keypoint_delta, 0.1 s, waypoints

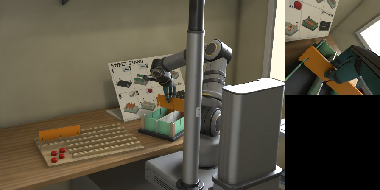R 127 618 1861, 3 100 4, 60 -5 80, 0, tips 13 32 104, 17 43 106, 3 44 105. Base. Camera 1597, 0 30 95, 100 0 0

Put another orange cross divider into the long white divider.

R501509500501501502501500502t501510497i500493497m500497498 B500500500
